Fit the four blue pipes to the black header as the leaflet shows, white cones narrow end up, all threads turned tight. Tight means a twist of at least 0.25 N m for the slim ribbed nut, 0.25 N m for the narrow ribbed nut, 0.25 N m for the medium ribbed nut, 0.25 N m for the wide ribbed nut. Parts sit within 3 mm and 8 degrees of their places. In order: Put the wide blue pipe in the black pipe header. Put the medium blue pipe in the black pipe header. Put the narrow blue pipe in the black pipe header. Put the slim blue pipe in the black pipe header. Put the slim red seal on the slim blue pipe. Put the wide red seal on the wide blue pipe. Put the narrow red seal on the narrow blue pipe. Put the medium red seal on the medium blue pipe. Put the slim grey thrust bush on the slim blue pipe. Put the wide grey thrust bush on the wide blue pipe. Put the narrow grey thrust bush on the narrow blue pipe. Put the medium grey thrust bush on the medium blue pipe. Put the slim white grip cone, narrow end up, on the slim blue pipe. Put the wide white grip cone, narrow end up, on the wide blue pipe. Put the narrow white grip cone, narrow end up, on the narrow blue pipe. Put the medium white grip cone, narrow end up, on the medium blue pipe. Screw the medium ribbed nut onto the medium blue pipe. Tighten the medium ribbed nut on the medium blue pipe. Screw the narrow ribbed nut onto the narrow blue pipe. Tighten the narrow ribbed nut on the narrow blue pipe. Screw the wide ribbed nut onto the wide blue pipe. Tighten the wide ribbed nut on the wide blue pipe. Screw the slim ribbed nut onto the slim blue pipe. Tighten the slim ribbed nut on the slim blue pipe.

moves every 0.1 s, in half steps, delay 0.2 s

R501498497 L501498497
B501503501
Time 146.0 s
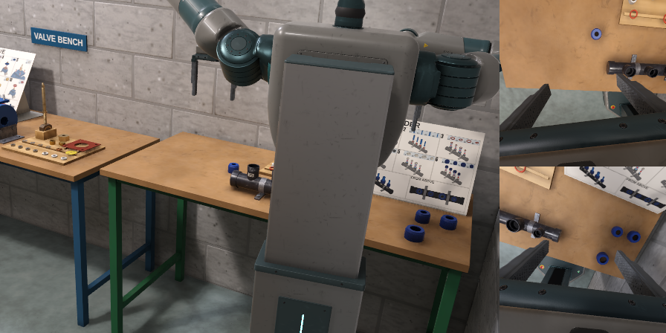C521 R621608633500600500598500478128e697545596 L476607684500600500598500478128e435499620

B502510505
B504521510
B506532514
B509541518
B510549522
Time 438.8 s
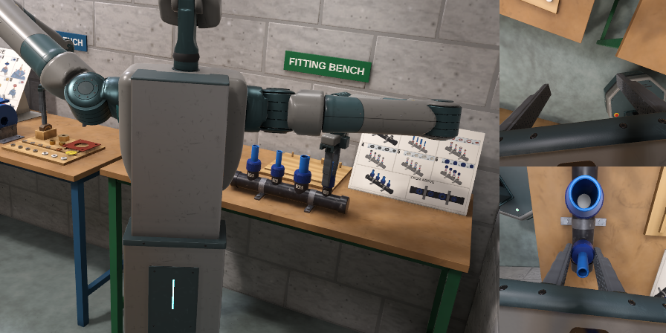C521 R578659633500600500551501586040e632582568 L345642682500600500600500507128e324535609

R500498498502500500513
hold
hold
hold
R500498498500474500500
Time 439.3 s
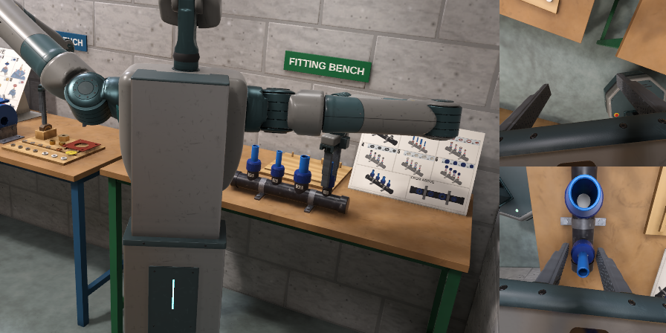C521 R578660633500600500552500586053e632582568 L345642682500600500600500507128e324535609

R500498498500430498500
R500498498500388498500
R500500498500362498500e502506506
R500498500500352500500
R500498500500348500500
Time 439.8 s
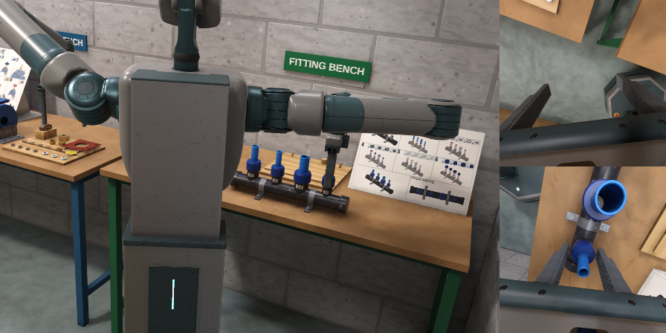C521 R578659633500600500515500599053e632582568 L345642682500600500600500507128e324535609

R500498498500346500500
R500498498500346500500
R500498498500346500500
R500498498500346500500
R500498498500348500500e502504502
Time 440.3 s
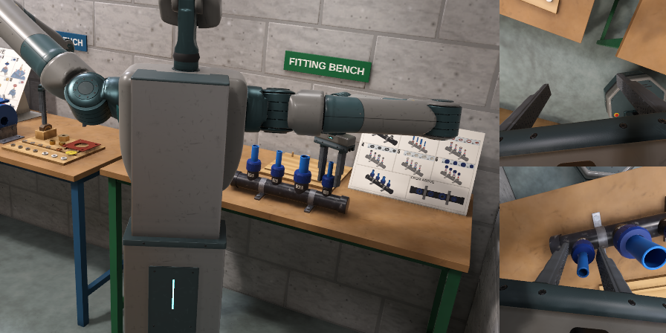C521 R578659633500600500422500562053e632582568 L345642682500600500600500507128e324535609

R500498498500348500500
R500500498500348500500
R500500498500346500500
R498500498500346500500
R498498498500346500500
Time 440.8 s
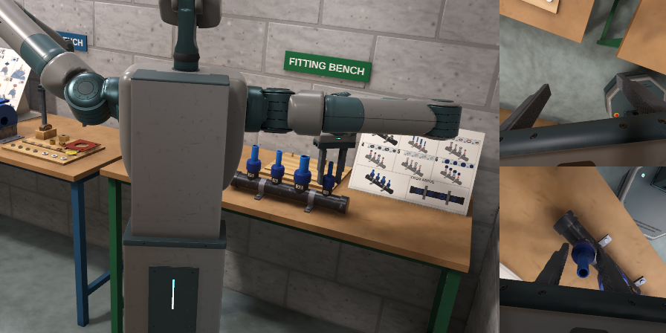C521 R578659633500600500407500463053e632582568 L345642682500600500600500507128e324535609

R498498498500346500500e502504502
R500498498500346500500
R500498498500348500500
R500498498500348500500
R500498498500348500500
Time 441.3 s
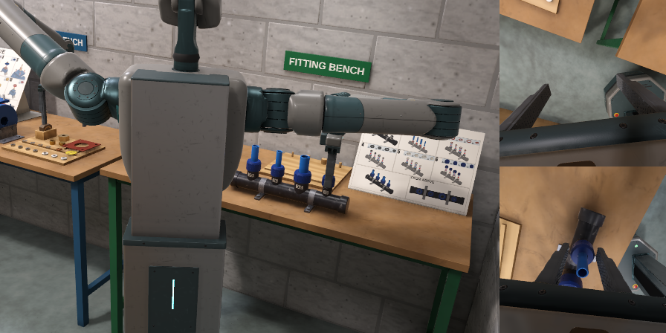C521 R578660633500600500498500400053e632582568 L345642682500600500600500507128e324535609

R500498498500346500500
R500498498500346500500e502502502
R500498498500368500460
R500498498500412500460
R500500498500456498460
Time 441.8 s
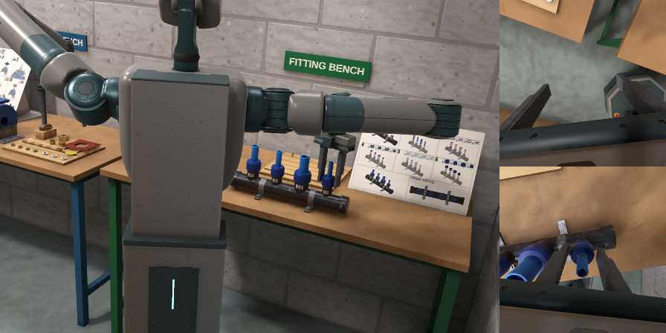C521 R578659633500600500580500440053e632581568 L345642682500600500600500507128e324535609

hold
R500500498500518500500
R500500498500564500500
R500500498500608500500
R500500498500638500500
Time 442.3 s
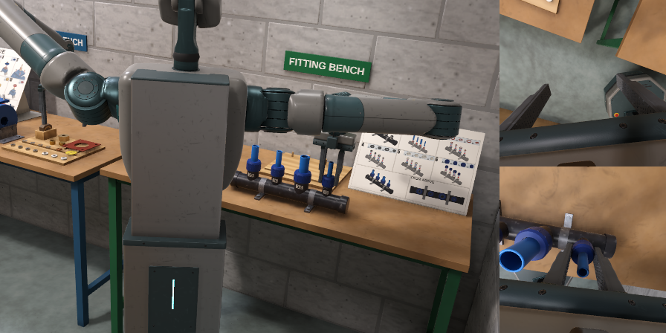C521 R578659633500600500592500460040e632582568 L345642682500600500600500507128e324535609

R500500498500648500500e502506504
R500500498500652500500
R500500498500652500500
R500500498500654500500
R500500498500654500500
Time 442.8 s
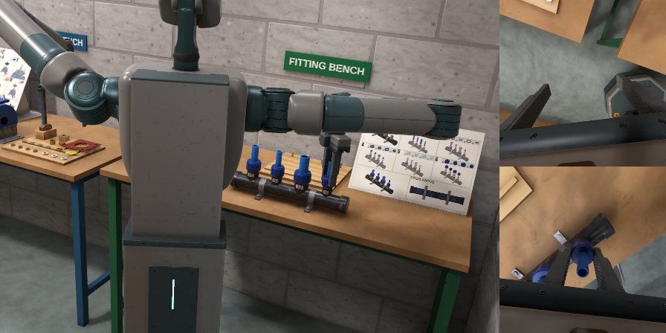C521 R578659633500600500522500402040e632582568 L345642682500600500600500507128e324535609

R500500498500654500500
R500500498500652502500e500504502
R500500498500652502500
R500500498500654502500
R500500498500654502500
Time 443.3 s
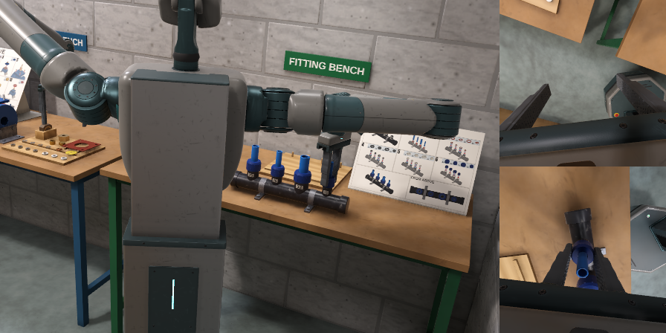C521 R578660633500600500426500433040e632582568 L345642682500600500600500507128e324535609

R500500498500654500500
R500500498502654500500e502506502
R500500498502654500500
R500500498502654500500
R500500498502652500500
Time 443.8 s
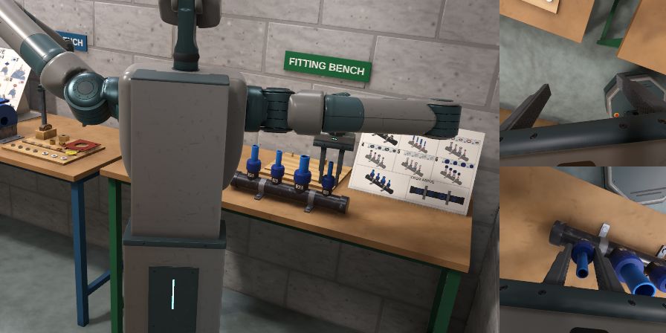C521 R578660633500600500405500532040e632582569 L345642682500600500600500507128e324535609

R502500498502652500500
R502500498502652500500
R502500498502654500500
R502500498502654500500e502506500
R502500498502636500500
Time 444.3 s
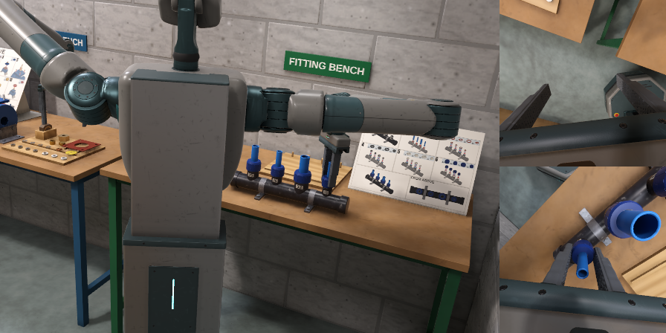C521 R578660633500600499481501598040e632582569 L345642682500600500600500507128e324535609

R502500498502592500500
R502500498502548500500
hold
hold
hold
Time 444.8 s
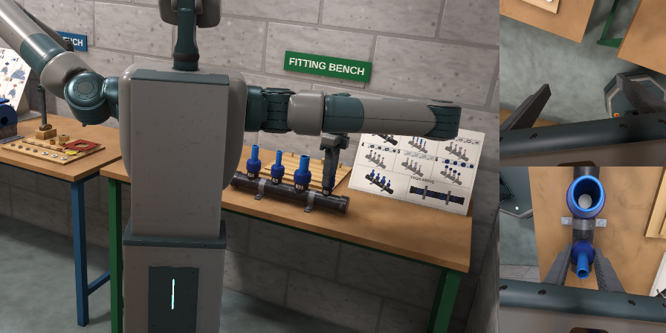C521 R578660633500600499550501586040e632583568 L345642682500600500600500507128e324535609

R502500498502500500513
hold
R500498498502496500500
R498498498502462498500
R498498500500416498500
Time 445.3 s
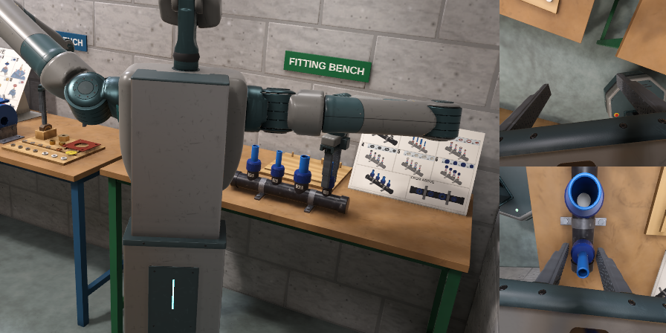C521 R579660633500600500551500586053e632583568 L345642682500600500600500507128e324535609

R498498500500376498500
R500498498500356500500
R500498496500350500500
R500498498500348500500
R500498498500348500500e502504502
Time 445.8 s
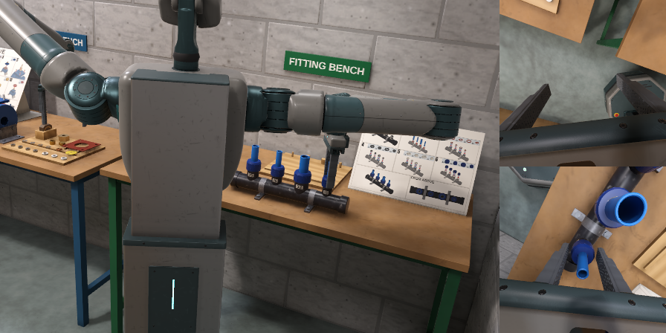C521 R578660633500600500488500599053e632582568 L345642682500600500600500507128e324535609

R500498498500348500500
R500498498500348500500
R500498498500346500500
R500498498500346500500
R500500498500346500500
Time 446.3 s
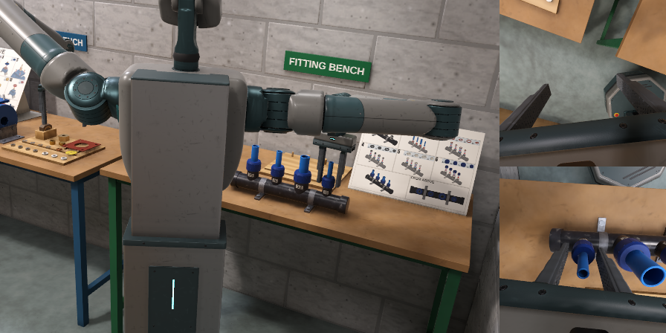C521 R578660633500600500408500539053e632582568 L345642682500600500600500507128e324535609

R500500498500348500500e502504502
R500498498502348500500
R500498498500348500500
R498498498500348500500
R498498498500346500500
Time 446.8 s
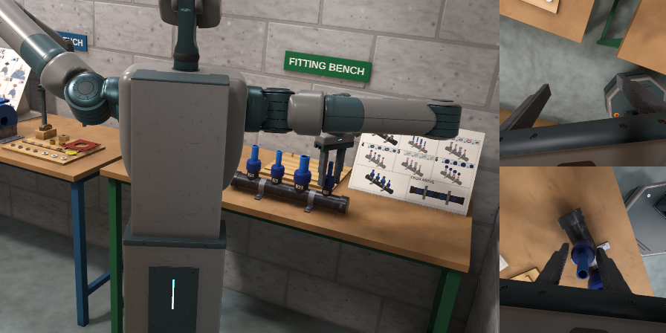C521 R578660633500600500421500439053e632582568 L345642682500600500600500507128e324535609

R498498500500346500500
R500498498500346500500e502504502
R500500498500348500500
R500498498500348500500
R500498498500348500500
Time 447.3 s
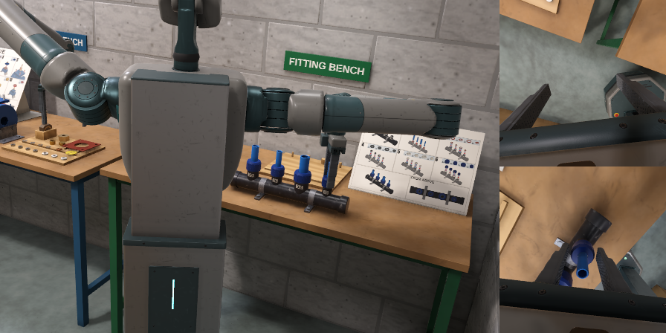C521 R578660633500600500525500403053e632582568 L345642682500600500600500507128e324535609

R500498498500348498460
R500498498500380500460
R500498498500426500460
R500498498500468500490
R500498498500490500490
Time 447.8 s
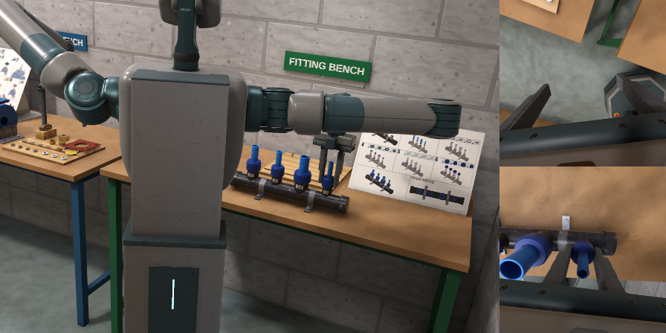C521 R578660633500600500590500457041e632581568 L345642682500600500600500507128e324535609

R500500498500530500490
R500500498500578500500e502506502
R500500498500618500500
R500500498500640500500
R500500498500646500500
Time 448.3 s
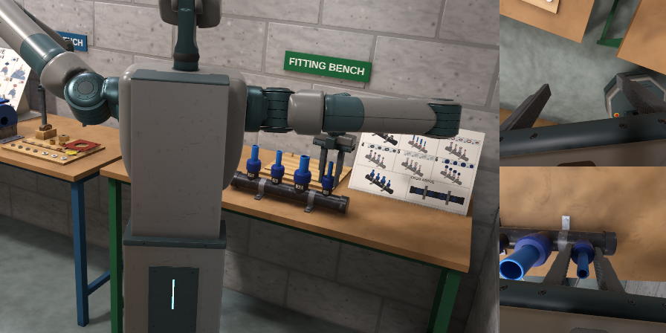C521 R578660633500600500583500444041e632581568 L345642682500600500600500507128e324535609

R500500498500650500500
R500500498500650500500
R500500498500650500500e502506504
R500500498500650500500
R500500498500650500500
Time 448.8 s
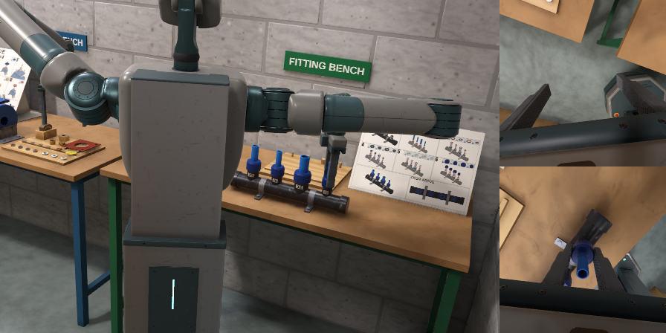C521 R578660633500600500497500400041e632582568 L345642682500600500600500507128e324535609

R500500498500650500500
R500500498500650500500
R500500498500650500500
R500500498500650500500e502506502
R500500498502650500500
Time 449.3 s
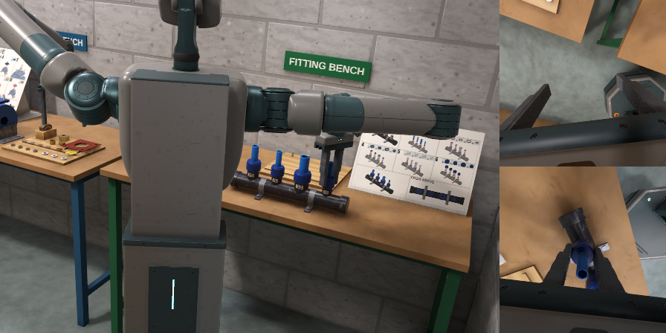C521 R578660633500600500412500452041e632582569 L345642682500600500600500507128e324535609

R500500498502652500500
R500500498502652500500
R500498498502650500500
R502498498502650500500
R502498498502650500500
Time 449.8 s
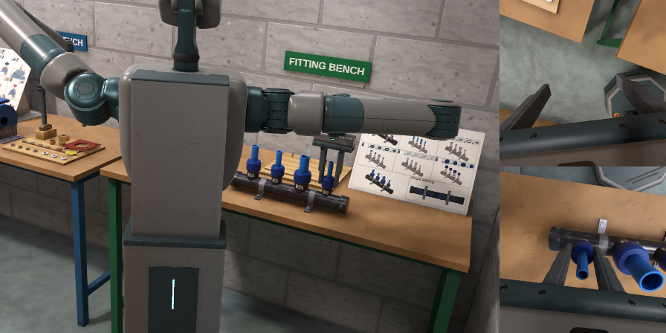C521 R578660633500600500414500551041e632582569 L345642682500600500600500507128e324535609

R502498498502650500500e502504500
R502498498502638500500
R500498498500620500490
R500500498500584500490
R500500498500550500490
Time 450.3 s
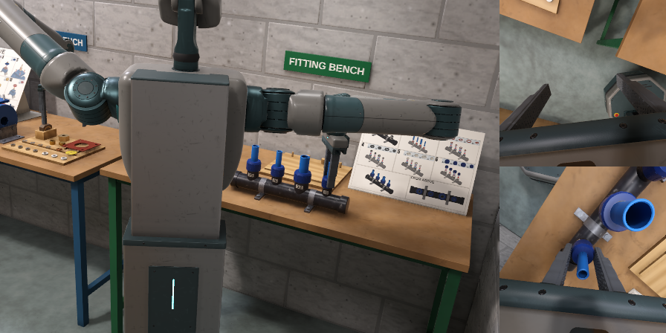C521 R578660633500600500496500600041e632582568 L345642682500600500600500507128e324535609

hold
hold
hold
hold
hold
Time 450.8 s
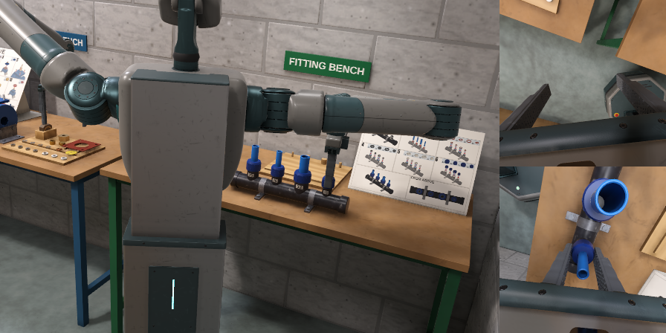C521 R578660633500600500524500597041e632582568 L345642682500600500600500507128e324535609

hold
R500498498502506500500
R500498498502512500500
R500498498502536500500
R500498498500554500500
R498498498500550502500
R500498498500536500500
hold
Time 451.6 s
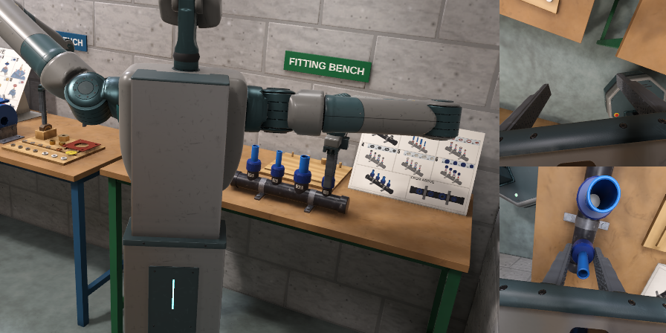C521 R578660633500600500537500593041e632582568 L345642682500600500600500507128e324535609

hold
hold
hold
R500498498500504500512
hold
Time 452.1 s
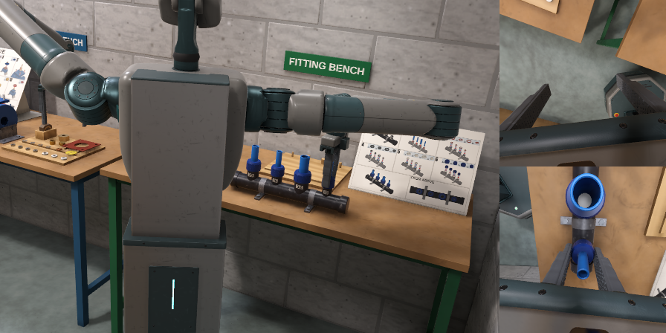C521 R578660633500600500549500587041e632582568 L345642682500600500600500507128e324535609

hold
hold
R500494498
R500482498
R498466498
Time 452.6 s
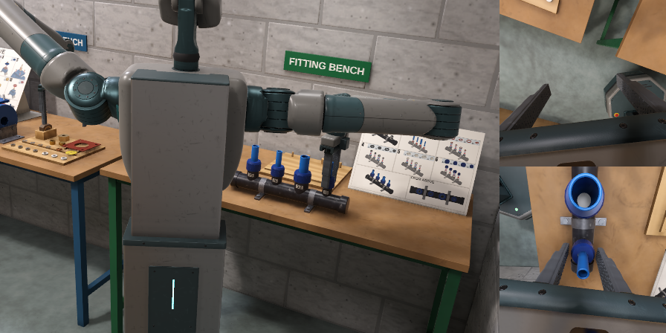C521 R578660633500600500551500586053e632582568 L345642682500600500600500507128e324535609

R498448498
R498436498
R500430498
R506428500e502504500
R514428503e500504500
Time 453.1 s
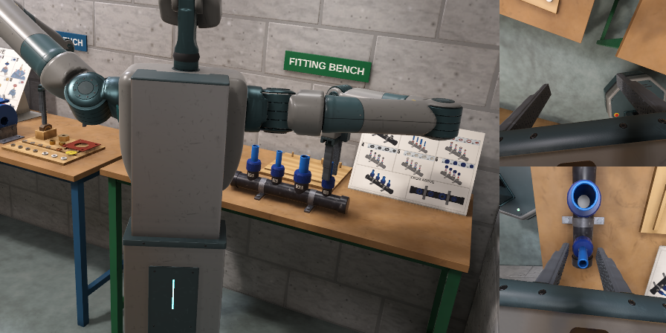C521 R578652633500600500551500586053e632582568 L345642682500600500600500507128e324535609

R529424510e502504498
R545418517e502502498
R556418520
R556426518
R547440514
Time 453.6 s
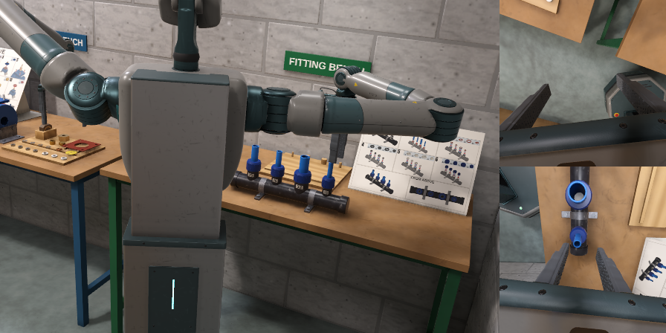C521 R584635636500600500551500586053e632582567 L345642682500600500600500507128e324535609

R533458510
R521474506
R510486503
hold
hold
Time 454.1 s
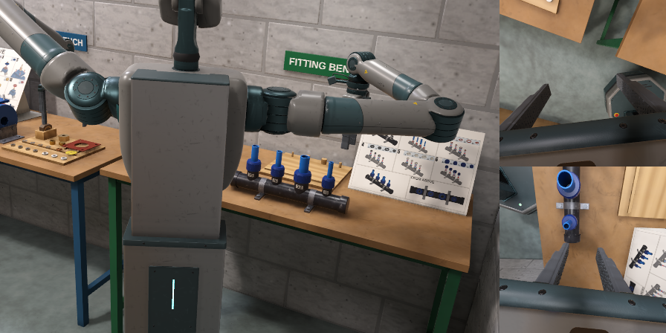C521 R591627638500600500551500586053e632582567 L345642682500600500600500507128e324535609

hold
hold
hold
hold
hold
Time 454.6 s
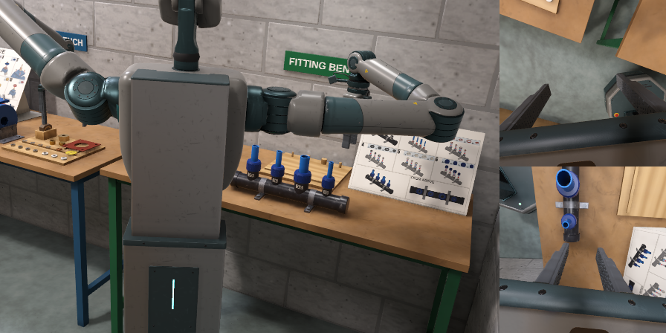C521 R592627638500600500551500586053e632582567 L345642682500600500600500507128e324535609

hold
hold
hold
hold
hold
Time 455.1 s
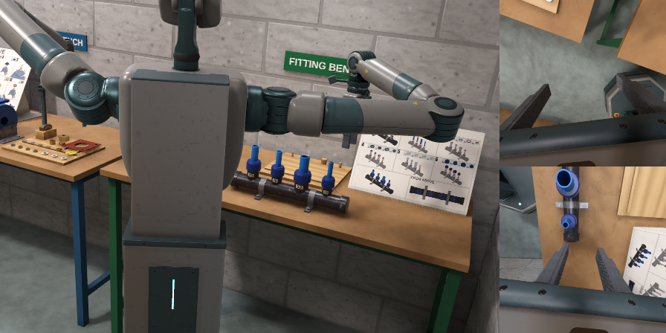C521 R591627638500600500551500586053e632582567 L345642682500600500600500507128e324535609

done
